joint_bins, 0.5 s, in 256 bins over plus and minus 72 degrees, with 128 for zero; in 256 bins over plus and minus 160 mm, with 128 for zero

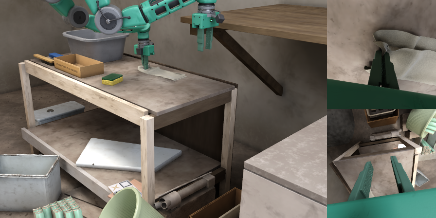R joints 40 -57 73 100 115 154 -20, 231 -426 872, 0 0 -100, -100 -8 0, 41. L joints -7 -19 49 53 34 -100 42, 434 167 634, 1 -6 -100, 8 -99 6, 4. Torso joints 241. Base. Camera -851 -1354 1181, 64 68 -36, 73 -68 0

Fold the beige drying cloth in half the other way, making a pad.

128 128 128 128 128 128 128 99 124 124 136 132 128 116 138 12 128 128 128 128
